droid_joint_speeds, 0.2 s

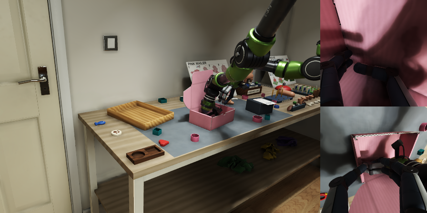R joints -14 9 87 -16 -87 -84, 541 -79 909, 9 44 -89, -21 89 41, 32, tips 0 -25 145, 12 24 146, -12 24 147. L joints -25 29 36 -19 -64 -46, 592 -27 793, 25 -42 -87, -5 89 -45, 13, tips 0 -27 116, 12 -56 147, -12 -56 147. Torso joints 764. Base. Camera -257 910 1277, 78 -54 -32, -56 -83 3

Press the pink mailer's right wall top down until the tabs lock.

[-0.01, 0.01, -0.08, -0.01, 0.06, 0.05, 0.74, 0.000, 0.000, 0.000, 0.000, 0.000, 0.000, 0.000, 0.000, 0.000, 0.00, 0.00, 0.00, 0.00, 0.00, 0.00, 0.85, 0.000, 0.000, 0.000, 0.000, 0.000, 0.000, 0.000, 0.000, 0.000, 0.000, 0.000, 0.000, 0.00]
